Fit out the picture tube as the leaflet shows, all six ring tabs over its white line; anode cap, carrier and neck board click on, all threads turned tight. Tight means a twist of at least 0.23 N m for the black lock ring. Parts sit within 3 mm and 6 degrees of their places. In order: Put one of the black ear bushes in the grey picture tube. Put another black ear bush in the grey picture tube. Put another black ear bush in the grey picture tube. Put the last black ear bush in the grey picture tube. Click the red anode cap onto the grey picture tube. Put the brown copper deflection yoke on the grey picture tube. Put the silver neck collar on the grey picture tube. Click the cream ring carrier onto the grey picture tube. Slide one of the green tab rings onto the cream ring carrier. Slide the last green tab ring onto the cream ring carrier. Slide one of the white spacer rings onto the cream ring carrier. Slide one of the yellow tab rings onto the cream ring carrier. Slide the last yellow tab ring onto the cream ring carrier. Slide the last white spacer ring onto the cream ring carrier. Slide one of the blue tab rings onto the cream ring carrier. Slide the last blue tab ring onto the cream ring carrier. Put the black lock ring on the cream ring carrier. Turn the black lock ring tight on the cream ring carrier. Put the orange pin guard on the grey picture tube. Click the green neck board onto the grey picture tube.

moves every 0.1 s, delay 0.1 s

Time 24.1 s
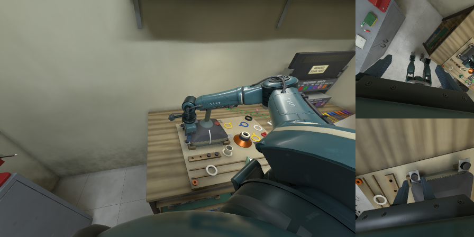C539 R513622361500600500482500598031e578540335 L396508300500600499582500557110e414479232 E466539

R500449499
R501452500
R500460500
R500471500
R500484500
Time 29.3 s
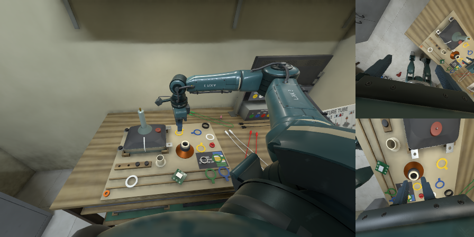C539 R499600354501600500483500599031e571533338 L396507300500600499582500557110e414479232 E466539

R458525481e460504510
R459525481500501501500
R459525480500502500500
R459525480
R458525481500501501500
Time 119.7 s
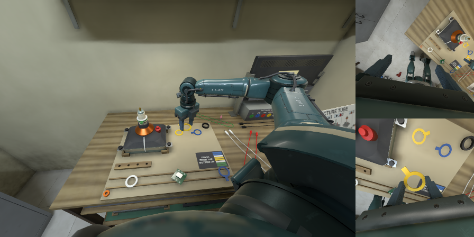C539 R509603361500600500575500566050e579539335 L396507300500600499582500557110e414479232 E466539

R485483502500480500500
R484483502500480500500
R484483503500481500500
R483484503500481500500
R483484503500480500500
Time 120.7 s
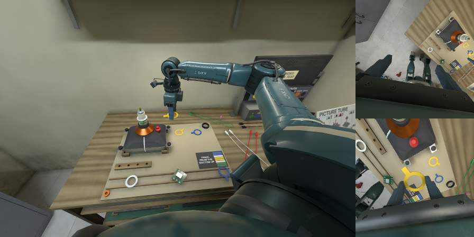C539 R492586364500600500512500599050e563533340 L396507300500600499582500557110e414479232 E466539

R481487503500481500500
R480487503500481500500
R480488504501480500500
R480489504501480500500e480491501
R480490504500480500500
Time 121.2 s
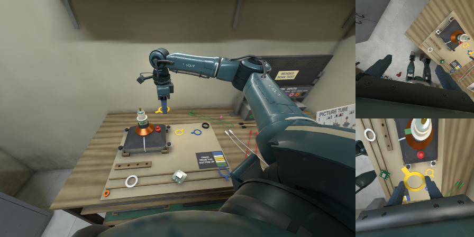C539 R482579366500600500476500597050e553530342 L396507300500600499582500557110e414479232 E466539

R479491503500480500500
R478492504500480500500
R478494504500480499500
R478496504500480500500
R477498504501480500500
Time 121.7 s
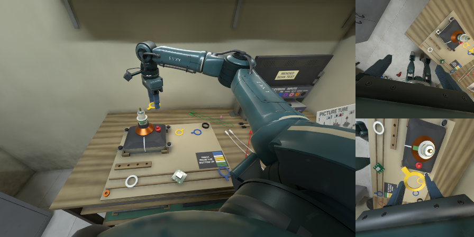C539 R471574368500600500443500582050e541527342 L396507300500600499582500557110e414479232 E466539

R477500504501481500500
R477502504500481500500
R479506504500480500500
R480509504500480500500
R482513503500480500500
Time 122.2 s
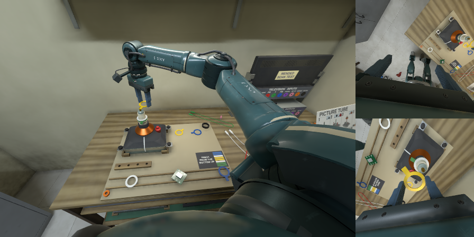C539 R459575370500600500418500557050e528528341 L396507300500600499582500557110e414479232 E466539

R485516502500480500500
R491518502501482500500
R496516501501486500500
R498509500500492500500
R499503500
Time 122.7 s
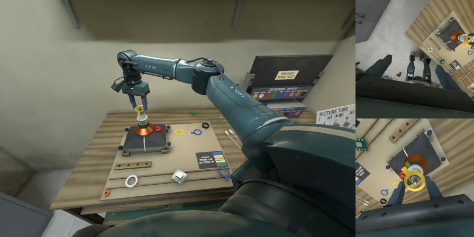C539 R453583371500600501404500528050e521532339 L396507300500600499582500557110e414479232 E466539

hold
hold
R501503500
R501507501
R501515501
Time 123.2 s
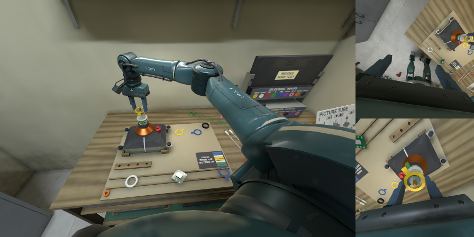C539 R453584371500600500403500526050e521532339 L396507300500600499582500557110e414479232 E466539

R500520501
R500523500
R500522500
R500515500
R500508500
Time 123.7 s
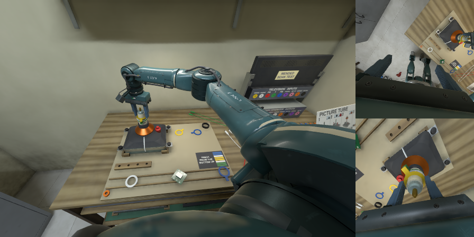C539 R453595371500600500403500526050e521537340 L396507300500600499582500557110e414479232 E466539

hold
hold
hold
R500501500500500500512
hold
hold
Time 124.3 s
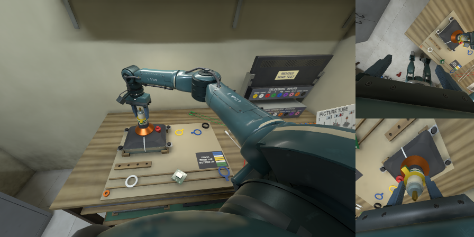C539 R453596371500600500403500526053e521538340 L396507300500600499582500557110e414479232 E466539

hold
R500494500500501500500
R501484501500503500500
R504478505500506500500
R509479511500508500500
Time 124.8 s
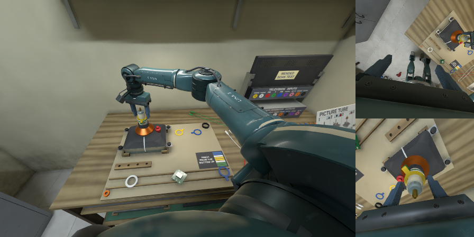C539 R453593371500600500404500527062e521537340 L396507300500600499582500557110e414479232 E466539

R517488519500511500500
R525499525500513500500
R532513528500515500500
R537525526500517500500
R539533523500519500503
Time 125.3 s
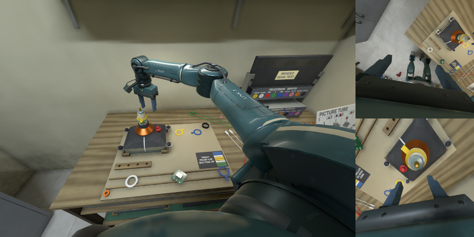C539 R463589381500600500411500546062e526535341 L396507300500600499582500557110e414479232 E466539

R538538519500519501500
R537541514500519501500
R536543511500519500500
R535544508500519500500
R534545505500519500500
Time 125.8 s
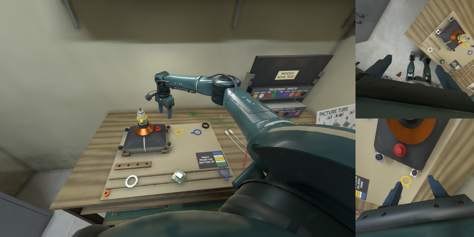C539 R482609390500600500432500574065e540544343 L396507300500600499582500557110e414479232 E466539

R533545502500519500500
R530543499500518500500
R524536498500514500500e516511496
R517526498500510500500e509507498
R510515499500506500500
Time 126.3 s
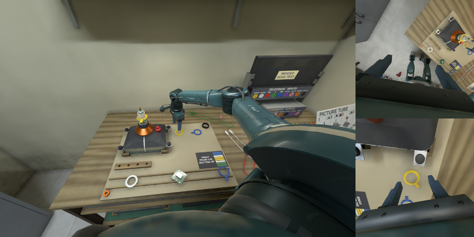C539 R498631391500600499459500591065e550553342 L396507300500600499582500557110e414479232 E466539

hold
hold
hold
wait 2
R499503498501499500500
R499506497501498500500
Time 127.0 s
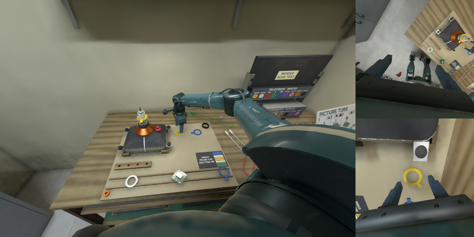C539 R501635391500600499464500593065e552554342 L396507300500600499582500557110e414479232 E466539

R500507496500498500500
R500507497500498500500
R500511498
R500515499
R500512500
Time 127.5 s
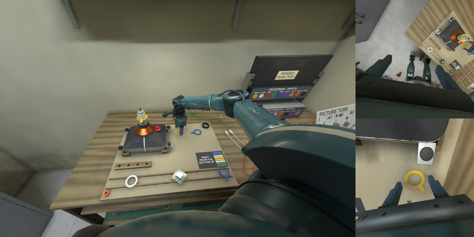C539 R501639389500600500461500592065e552556341 L396507300500600499582500557110e414479232 E466539

R500506500
R500502500
hold
hold
R500501500500499500480
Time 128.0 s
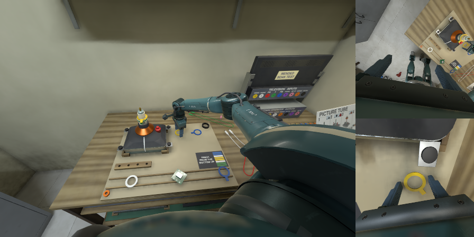C539 R501642389500600500461500592065e551558341 L396507300500600499582500557110e414479232 E466539

hold
hold
hold
R500500501
hold
R500500501500500500495
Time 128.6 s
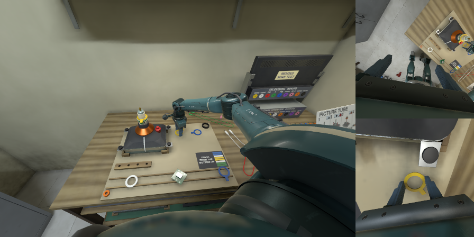C539 R501642389500600500460500592050e551558341 L396507300500600499582500557110e414479232 E466539

hold
hold
hold
R499491500500505500509
R497482500500510500500
R494475501501514500500
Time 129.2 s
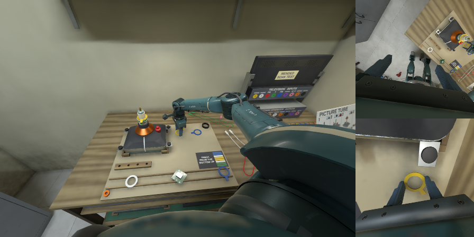C539 R501642389500600500461500592050e551557341 L396507300500600499582500557110e414479232 E466539

R491475501500517500500
R489475502500519500509
R488475502500519500500
R488475501500519500500
R488475500500519500500
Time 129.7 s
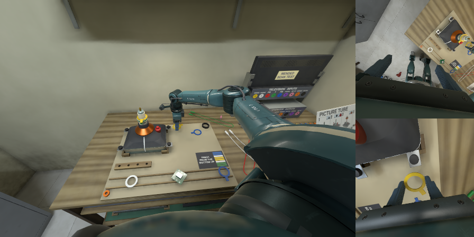C539 R496628390500600501492499600050e550552342 L396507300500600499582500557110e414479232 E466539

R487475500500519500500
R486476500500519500500
R486476500500519501500
R486476499500519501500
R486476499500519500500
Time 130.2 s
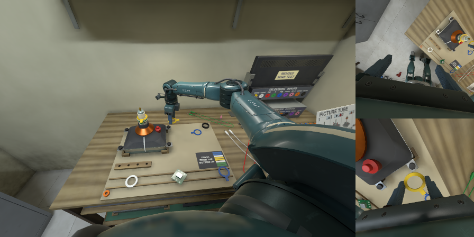C539 R490617390500600501523499597050e546546343 L396507300500600499582500557110e414479232 E466539

R485477498500519500500
R485477498500519500500
R485477497500520500500
R484478496500519500500
R484478496500519500500
